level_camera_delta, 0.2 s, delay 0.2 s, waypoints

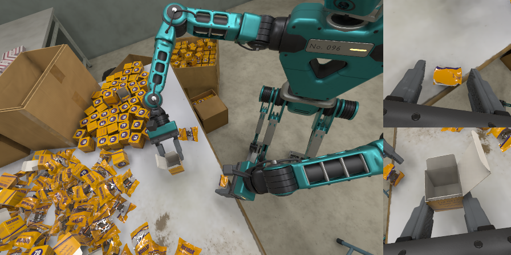R -158 554 260, 23 64 -73, -96 0 -30, 44. L 3 596 188, -59 77 25, 38 0 92, 64. Camera 1378, -14 81 56, 99 17 0

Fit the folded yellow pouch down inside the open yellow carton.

R500500500500501500496 L500500501500499500460
